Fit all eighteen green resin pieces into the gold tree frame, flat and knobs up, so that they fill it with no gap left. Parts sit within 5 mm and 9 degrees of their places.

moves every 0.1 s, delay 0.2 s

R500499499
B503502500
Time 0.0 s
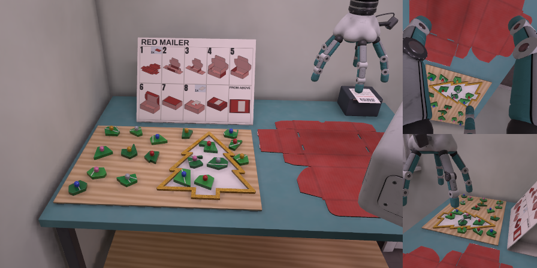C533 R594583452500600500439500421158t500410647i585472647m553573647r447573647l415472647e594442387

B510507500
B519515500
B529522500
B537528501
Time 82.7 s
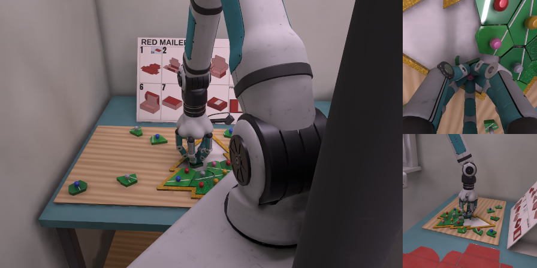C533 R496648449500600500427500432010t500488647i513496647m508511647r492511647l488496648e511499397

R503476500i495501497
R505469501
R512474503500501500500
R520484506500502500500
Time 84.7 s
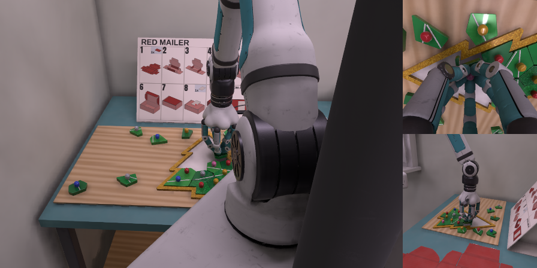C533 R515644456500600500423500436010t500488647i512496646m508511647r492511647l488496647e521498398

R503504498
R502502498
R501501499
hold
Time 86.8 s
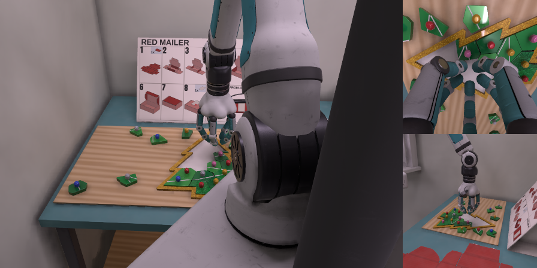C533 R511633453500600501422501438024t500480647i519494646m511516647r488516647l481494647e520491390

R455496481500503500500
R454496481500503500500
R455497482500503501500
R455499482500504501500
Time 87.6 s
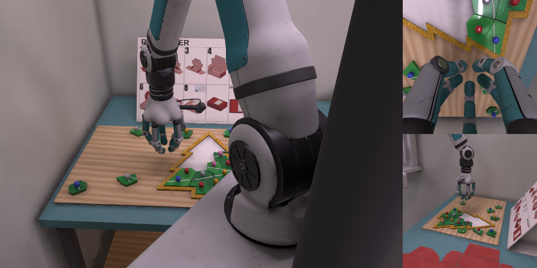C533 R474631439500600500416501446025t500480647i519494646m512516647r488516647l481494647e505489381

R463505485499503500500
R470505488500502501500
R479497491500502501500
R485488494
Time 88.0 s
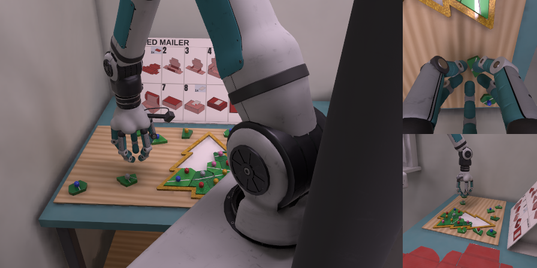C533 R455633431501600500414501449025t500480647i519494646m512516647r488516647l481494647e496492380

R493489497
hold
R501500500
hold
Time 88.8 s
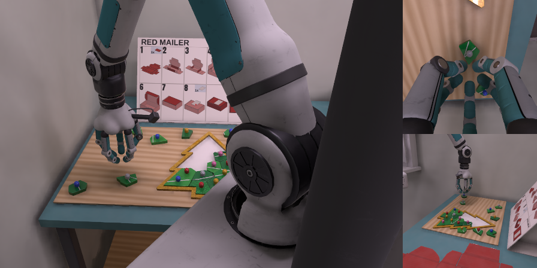C533 R448630428500600500413500451025t500480647i519494646m512516647r488516647l481494647e494492378

R506536499
R504533500t500503500i499500500m499498500r502498500l503501500
R502524500t500506500i496501500m497496500r503496500l506502500
R501514500m497496500r503496500
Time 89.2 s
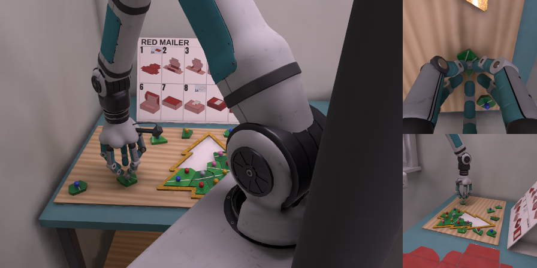C533 R450644428501600500413500451024t500480647i519494646m512516647r488516647l481494647e489498384

R501505499t500506499i495502500m497495499r504495499l506502499
Rt500506499i495502500m497495499r504495499l506502499
Rt500506500i495502500m497496500l506502500
Rt500500499i495502500m499500500r500499500l501500500
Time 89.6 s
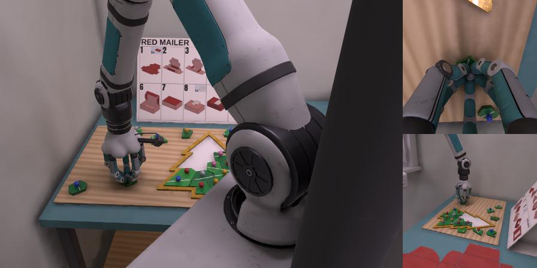C533 R450648428500600500413500451013t500487647i515495647m509512647r491512647l487496647e487500386

Rt500503498i497501498m497497498r502497498l504501497
R501500500t500505497i494502496m496494496r504494496l507502495
hold
R501499500
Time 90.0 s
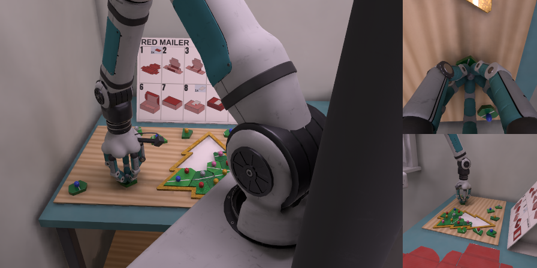C533 R450648428500600500413500451011t500488647i513496647m508512647r492511647l488496647e487500386

R501494500i495501497
R501486500
R504475501500499501500
R508469503500497501500
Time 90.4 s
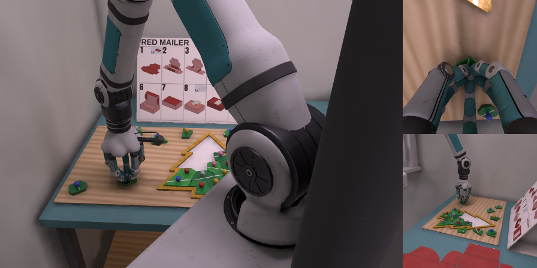C533 R450646428500600500413500451010t500488647i513496647m508511647r492511647l488497647e488500386

R519475508500491500500
R531484513500485499500
R543492518500480500500
R552495523500476500500
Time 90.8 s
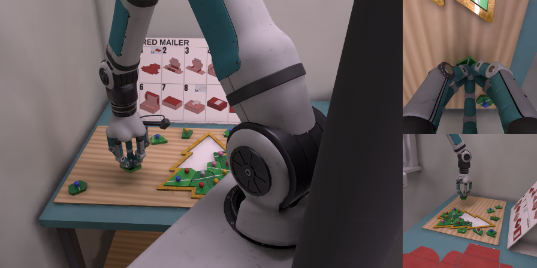C533 R455636431500600500418500443010t500488647i513496647m508511647r492511647l488497647e494494381

R556499524500474500500
R555502523500474499500
R547506520500477499500
R537510515501482499500
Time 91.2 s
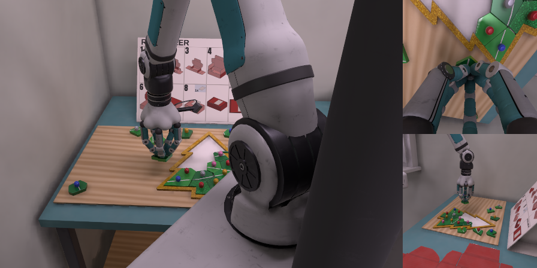C533 R480635442499600500447499415010t500488647i513496647m508511647r492511647l488497647e507491386

R522516509501489500500
R510520504501495500500
R503514501
R501505500
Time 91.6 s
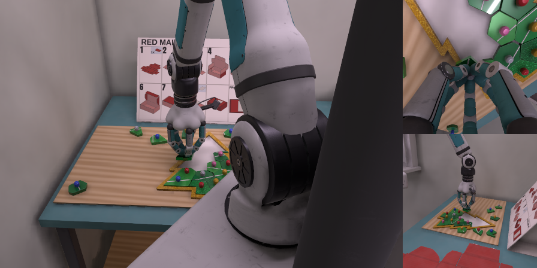C533 R490640446499600500463499407010t500488647i513496647m508511647r492511647l488497647e510493390

hold
hold
R500502500500502500500
R500506500500503500500
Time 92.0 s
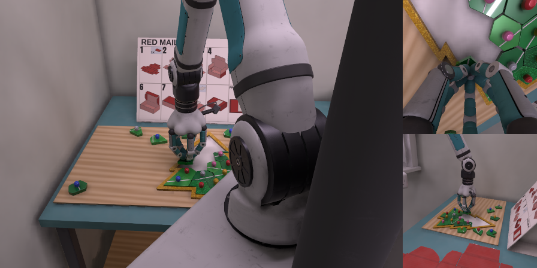C533 R491643446500600500463500407010t500488647i513496647m508511647r492511647l488497647e510495393

R500508500
R500508499
R499507498
R498504498
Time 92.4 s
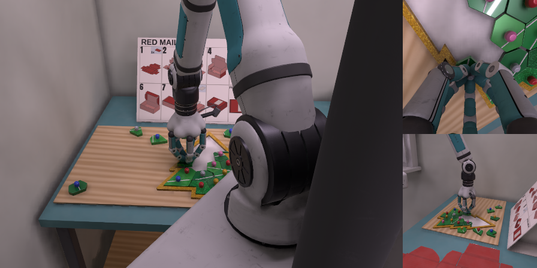C533 R490646447500600500461500408010t500488647i513496647m508511647r492511647l488497647e509497394

R499502498
R500501499
Ri496502498m495495496r503495497l506502497
hold
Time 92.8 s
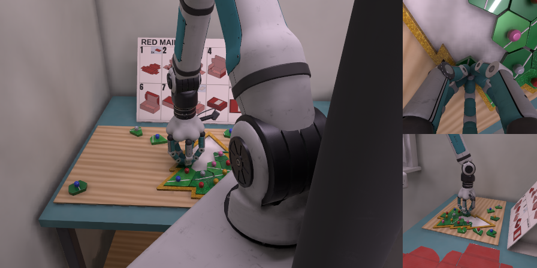C533 R490648446500600500461500408010t500488647i513496647m508511647r492511647l488497647e508498396

hold
Rt500502499i498501499m498497499r502497499l503501499
Rt500499500i500499500m500500501r501500500l500499500
Rm501500500r500501500
Rt500499500i501500500m501500500r499501500l499500500
Rm501501499
R501499499t500499500i502500500r499501500l498500500
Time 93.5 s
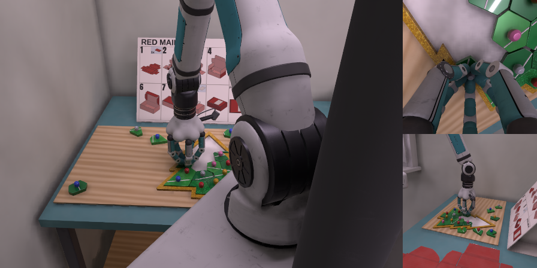C533 R490648446500600500461500408013t500487647i514495647m509512647r492512647l487496647e508498396

R501497499t500495499i505498499m503504499r497504499l495498499
R500494499i504498500m502503500
R500487499i502499500m501502500r498502500
R499479499
R495470497t500497500i502500500m501502500r499501500l497499500
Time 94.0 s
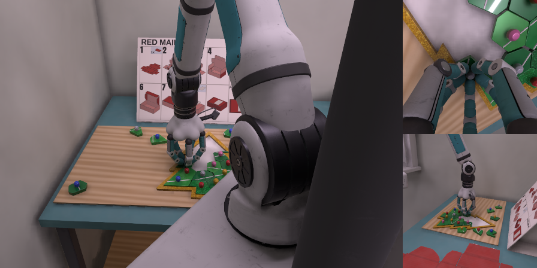C533 R490646446500600500461500408021t500482646i518494646m511515647r489515646l484495646e508497394

R488467495t500498500
R479474492m501501500
R471485489
R461492486
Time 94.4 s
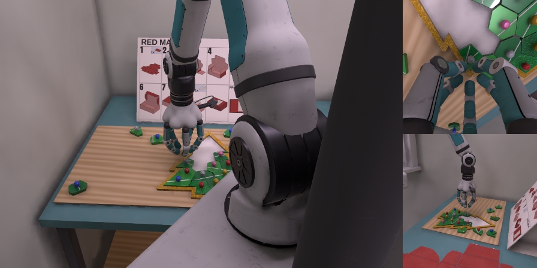C533 R487636445500600501461500408024t500480646i519494647m512516647r489516646l481494646e510492387

R454494484
R451495482
R451497481
R451498481
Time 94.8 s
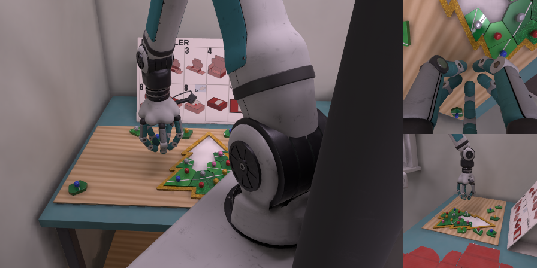C533 R471631440500600501461501408025t500480646i520494647m512516647r488516646l480494646e504490382

R451499481
R451500482
R451501482
R451503482
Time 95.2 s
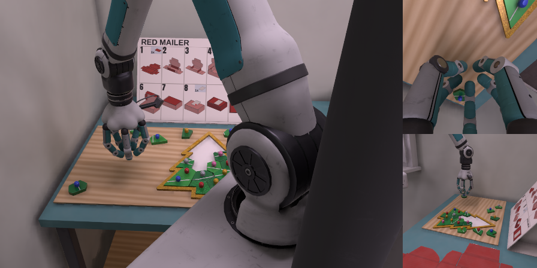C533 R449630431500600501461501408025t500480646i520494647m512516647r488516646l480494646e494492379

R452504483
R459506485
R468505488
R477497491
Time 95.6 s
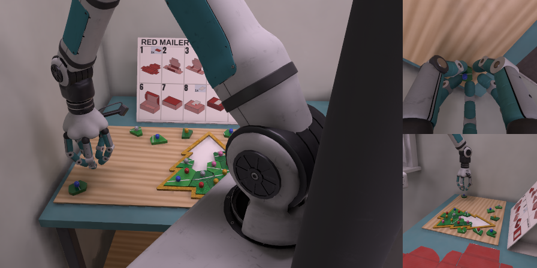C533 R425632423501600500461501408025t500480646i520494647m512516647r488516646l480494646e481499377

R484488494
R493489497
hold
R501499500
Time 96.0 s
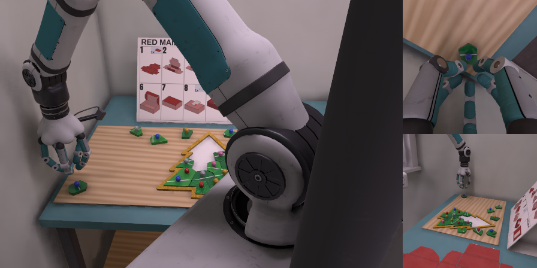C533 R416630419500600501461501408025t500480646i520494647m512516647r488516646l480494646e478500375

hold
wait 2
R502499501
hold
hold
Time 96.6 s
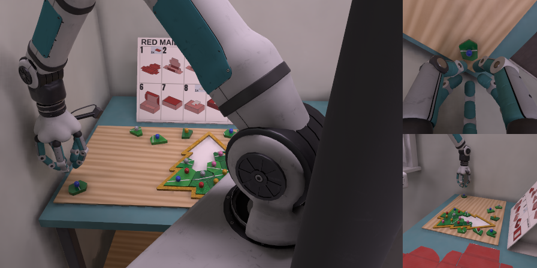C533 R416630419500600500461500408025t500480646i520494647m512516647r488516646l480494646e478500375

hold
R503513502
R505528504
R505536504
R504533502t500501500i498500500m499499500r501499500l501500500
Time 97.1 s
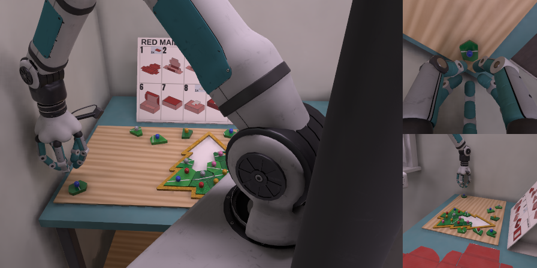C533 R416632420500600500461500408025t500480646i520494647m512516647r488516646l480494646e478501376

R503524500t500505500i495501500m497496500r503497500l504501500
R502514500
Rt500505500i495502500m497496500r503496500l504502500
R501501500t500505500i495502500m497496500r502496500l505502500
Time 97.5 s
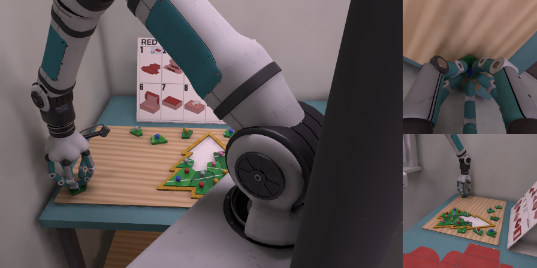C533 R417646421500600500461500408022t500481646i518494647m512515647r489515646l481494646e473508380

R501499500t500504500i495502500m497496500r502496500l505502500
Rt500505500i494502500m496496500r503496500l505501500
Rt500499500i499500500m499499500r500500499l505502500
Rt500503498i495501497m497496497r503496497l504501497
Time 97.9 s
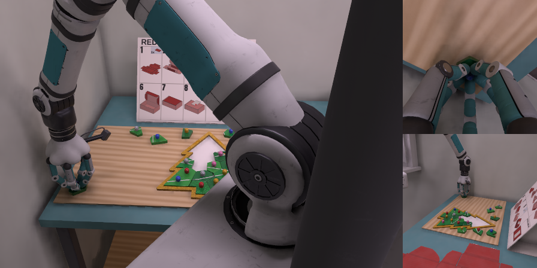C533 R417648421500600500461500408012t500487647i513496647m508511647r492512647l486496647e472508381

Rt500505497i493502495m496494495r504494496l506502496
R501499500r504495497
R501493500t500504498
R502486500i494502497
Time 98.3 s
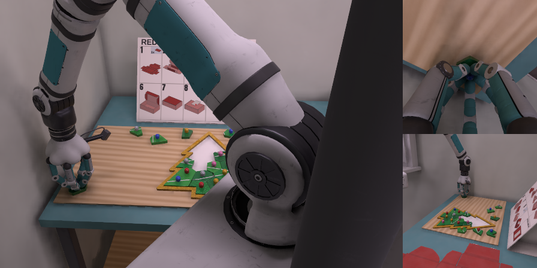C533 R417648421500600500461500408010t500487647i512496647m508510647r492511646l487496647e472508381

R503476501500502500500m497495497
R506470502500505500500
R516475504499512500500
R526486507499521500500
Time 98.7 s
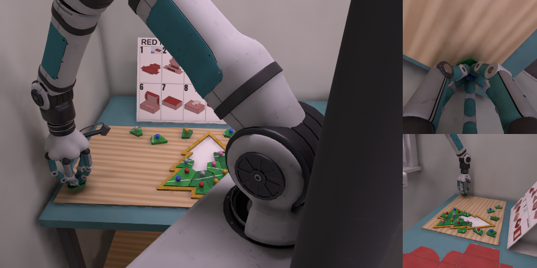C533 R418642421500600500460500408010t500488647i512496647m508510647r492511646l487496647e475505379

R536492510500529500500
R543494512500535500500
R546495513500538500500
R547496512500538499500
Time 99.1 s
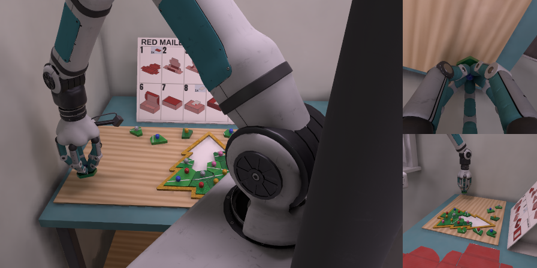C533 R427635424500600500435500424010t500488647i512496647m508510647r492511646l487496647e482499378

R547497512500538499500
R546497512500538500500
R546498513500538500500
R546499512500538499500
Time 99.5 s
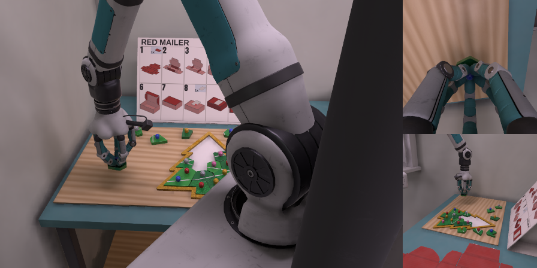C533 R447634429500600500404500471010t500488647i512496647m508510647r492511646l487496647e492494380

R546500512500538499500
R546501512500538500500
R546502512500538500500
R546503512500538499500
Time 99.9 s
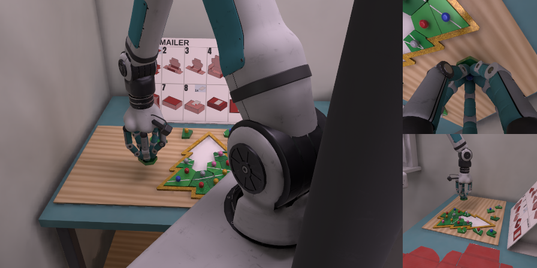C533 R467633434500600500404500527010t500488647i512496647m508510647r492511646l487496647e501491382

R546503512500538499500
R545504511500537500500
R539505510500532500500
R530508508500525499500
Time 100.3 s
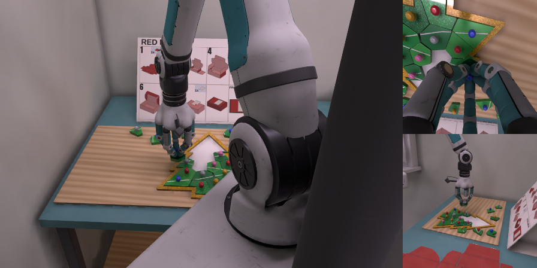C533 R486635440500600500434500575010t500488647i512496647m508510647r492511646l487496647e510490385

R518514504500515499500
R508519502501506499500
R503514500
hold
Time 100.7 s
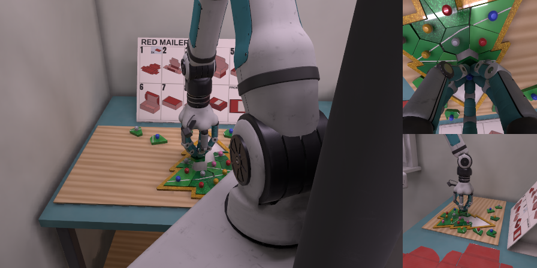C533 R499639444500600499466500594010t500488647i512496647m508510647r492511646l487496647e514492389

R500499499500500500500
R500499499
Rm498495498r502495498
R500503499500498500500
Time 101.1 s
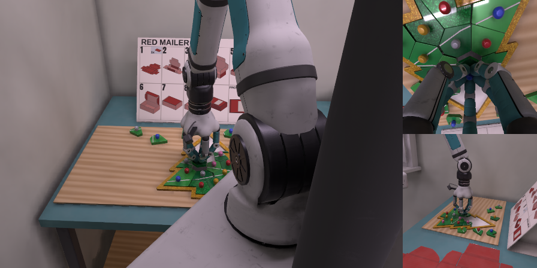C533 R500643444500600500467500595010t500488647i512496647m508510647r492511646l487496647e514494392

R500506499500497500500
R500508499
R500508499
R500507499
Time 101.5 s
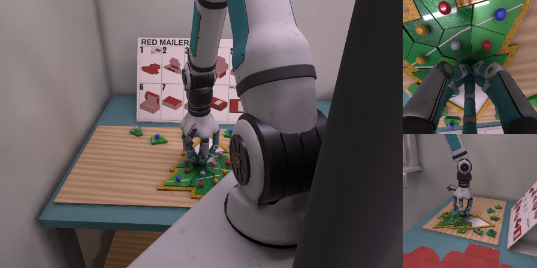C533 R499645444500600500465500594010t500488647i512496647m508510647r492511647l487496647e513495393

R500504498
R501502498
R501501499
hold
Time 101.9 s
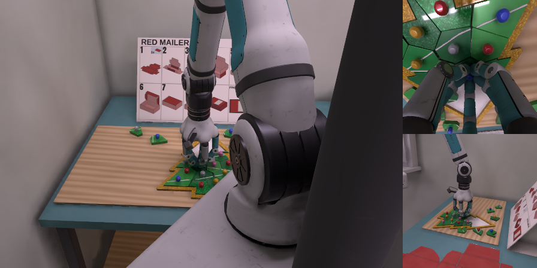C533 R499647443500600500465500594010t500488647i512496647m508510647r492511647l487496647e513496395

hold
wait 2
R501500499500499500500t500503498i495502497m498496498r502497498l504502497
Rt500501499i498501499m499499499r501499499l502501499
Rt500499500i501500500m500501500r500501500l499500500
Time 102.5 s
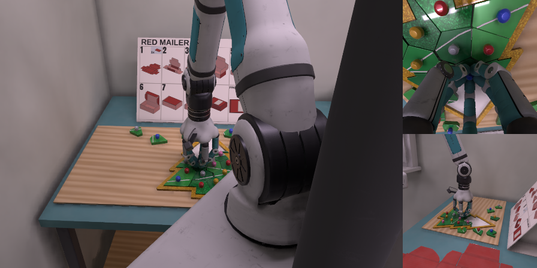C533 R499648443500600500465500594010t500487647i512496647m508510647r492511647l487496647e513496395

Rm501501500r499501500
Rt500499500i501500500l499500500
R500499499t500499500i501499500m501501500r499501500l499500500
R500497499t500497500i503499500m502502500r498502500l497499500
R500494499t500496500i504499500m502503500r498503500l496499500
R501487500i504499500l497499500
